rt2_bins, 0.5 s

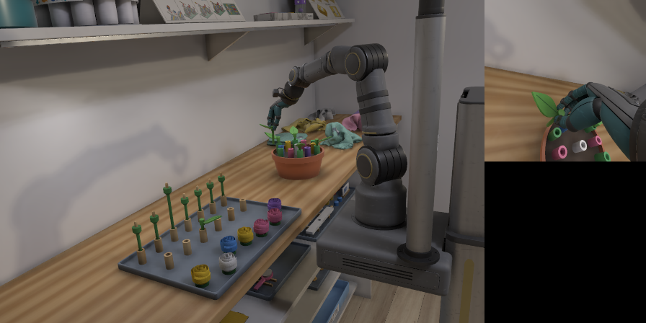R 488 -228 205, 17 20 -97, 78 -62 1, 8, tips 13 30 104, 20 50 105, 6 49 106. Base. Camera -167 1029 524, 51 -81 -30, -85 -51 -8

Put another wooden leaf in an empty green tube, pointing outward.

0 122 110 122 129 128 115 255 128 128 128 128 128 128 128 128 128 128 128 128
